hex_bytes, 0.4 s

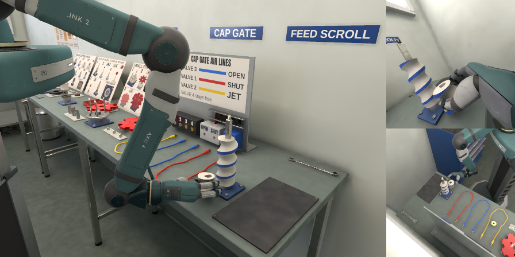R 46 393 597, 69 28 67, 72 -21 -66, 38, tips 15 18 124, 23 70 125, 6 74 125. Camera 1268, 0 36 93, 100 -1 0

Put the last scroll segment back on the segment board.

8298B67CD7C55A3552C15800800800800800800800800800
